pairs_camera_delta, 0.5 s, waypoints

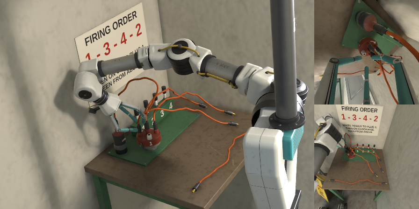R -75 74 1897, 60 47 65, 39 -88 28, 36, tips 0 -24 200, 22 13 199, -21 12 199. Base. Camera 1125, -13 -87 -48

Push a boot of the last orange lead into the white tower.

position x=+69 y=+21 z=-57 rotation rx=-18.1 ry=-4.0 rz=+15.3 grip=-1 thumb thumb_x=+0 thumb_y=-1 thumb_z=+0 index index_x=-1 index_y=-1 index_z=+0 middle middle_x=+0 middle_y=+0 middle_z=+0 | base forward=+0 left=+1 turn_left=+0.0
